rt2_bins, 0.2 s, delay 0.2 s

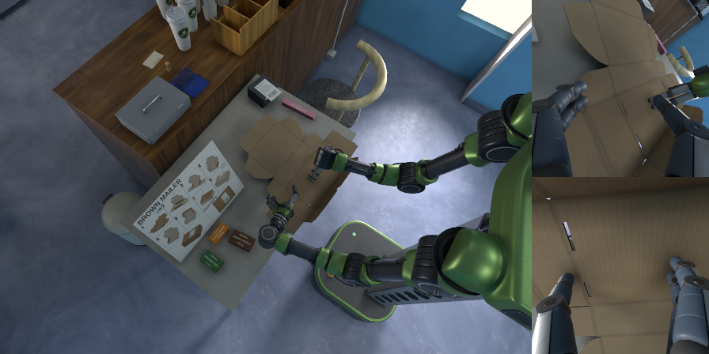R 502 -123 796, 7 1 -100, 2 100 1, 126, tips 0 -76 145, 12 75 146, -12 74 147. L 562 111 867, 45 -70 -55, -53 -71 47, 93, tips 0 55 146, 12 -54 147, -12 -54 147. Base. Camera 389 567 2170, 19 -34 -92, -82 -57 4

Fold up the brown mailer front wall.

0 128 128 128 128 128 128 16 128 128 128 128 128 128 128 127 127 129 129 128 128 129 130 66 128 128 128 128 128 128 128 128 128 128 128 128
